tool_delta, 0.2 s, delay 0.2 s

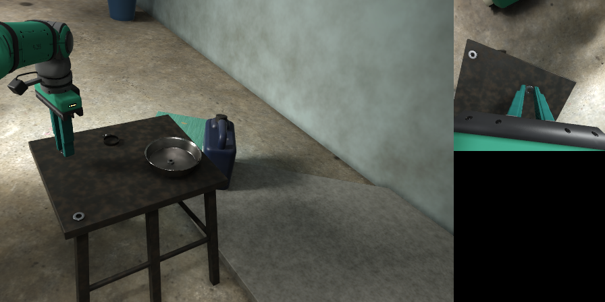R -319 576 739, 0 100 0, -73 0 68, 23. Camera 1054, 9 58 81, 99 -15 0

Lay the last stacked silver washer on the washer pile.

R535409496500500500498
